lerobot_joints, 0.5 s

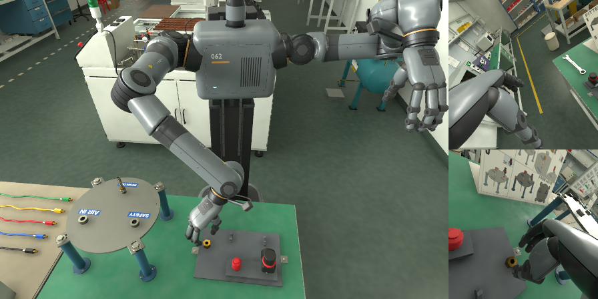R joints 88 36 -110 85 -113 78 -44, 541 -126 65, 0 0 -100, 50 -87 0, 37, tips 17 20 123, 26 74 125, 6 73 125, -13 40 67. L joints 19 91 14 125 87 -87 40, 498 340 471, 0 0 -100, -100 0 0, 96, tips 17 13 122, 29 -106 123, 6 -107 125, -18 -107 121. Torso joints 717. Base. Camera 989 -85 802, -76 3 -65, 5 100 -1
{"right_j1.pos": 88.1, "right_j2.pos": 35.7, "right_j3.pos": -109.5, "right_j4.pos": 84.6, "right_j5.pos": -112.9, "right_j6.pos": 78.3, "right_j7.pos": -44.1, "right_grip.pos": 39, "right_thumb_x.pos": 16.6, "right_thumb_y.pos": 20.1, "right_thumb_z.pos": 123.1, "right_index_x.pos": 26.0, "right_index_y.pos": 73.7, "right_index_z.pos": 124.5, "right_middle_x.pos": 5.6, "right_middle_y.pos": 73.3, "right_middle_z.pos": 124.6, "right_ring_x.pos": -13.1, "right_ring_y.pos": 40.4, "right_ring_z.pos": 66.5, "left_j1.pos": 19.3, "left_j2.pos": 91.5, "left_j3.pos": 14.0, "left_j4.pos": 124.7, "left_j5.pos": 86.5, "left_j6.pos": -87.1, "left_j7.pos": 40.3, "left_grip.pos": 100, "left_thumb_x.pos": 16.9, "left_thumb_y.pos": 12.6, "left_thumb_z.pos": 122.0, "left_index_x.pos": 29.1, "left_index_y.pos": -106.0, "left_index_z.pos": 123.5, "left_middle_x.pos": 5.6, "left_middle_y.pos": -106.9, "left_middle_z.pos": 124.6, "left_ring_x.pos": -18.0, "left_ring_y.pos": -107.0, "left_ring_z.pos": 121.0, "t1.pos": 716.9, "forward.pos": 0.0, "left.pos": 0.0, "turn_left.pos": 0.0}

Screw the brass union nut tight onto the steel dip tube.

{"right_j1.pos": 86.0, "right_j2.pos": 33.4, "right_j3.pos": -109.5, "right_j4.pos": 81.2, "right_j5.pos": -112.6, "right_j6.pos": 78.5, "right_j7.pos": -42.4, "right_grip.pos": 39, "right_thumb_x.pos": 16.7, "right_thumb_y.pos": 19.5, "right_thumb_z.pos": 123.2, "right_index_x.pos": 25.9, "right_index_y.pos": 74.2, "right_index_z.pos": 124.2, "right_middle_x.pos": 5.6, "right_middle_y.pos": 73.4, "right_middle_z.pos": 124.6, "right_ring_x.pos": -13.3, "right_ring_y.pos": 40.4, "right_ring_z.pos": 66.2, "left_j1.pos": 19.4, "left_j2.pos": 91.5, "left_j3.pos": 13.9, "left_j4.pos": 124.6, "left_j5.pos": 86.5, "left_j6.pos": -87.1, "left_j7.pos": 40.3, "left_grip.pos": 100, "left_thumb_x.pos": 16.8, "left_thumb_y.pos": 12.6, "left_thumb_z.pos": 122.0, "left_index_x.pos": 29.1, "left_index_y.pos": -106.0, "left_index_z.pos": 123.5, "left_middle_x.pos": 5.6, "left_middle_y.pos": -106.9, "left_middle_z.pos": 124.6, "left_ring_x.pos": -18.0, "left_ring_y.pos": -107.0, "left_ring_z.pos": 121.0, "t1.pos": 716.8, "forward.pos": 0.0, "left.pos": 0.0, "turn_left.pos": 0.0}
